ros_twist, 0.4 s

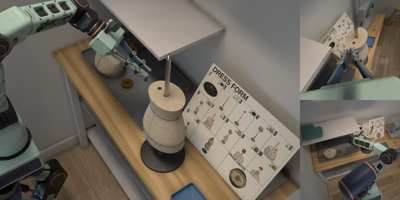R 478 -138 360, 44 -65 -62, -83 -56 0, 10. Base. Camera 22 -837 1168, 38 54 -75, 83 -56 1

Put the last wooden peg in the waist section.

twist: {linear: {x: -0.014, y: -0.052, z: 0.038}, angular: {x: 0.02, y: 0.01, z: -0.16}}
gripper: {position: 0.000}
cmd_vel: {linear: {x: 0.000, y: 0.000}, angular: {z: 0.000}}
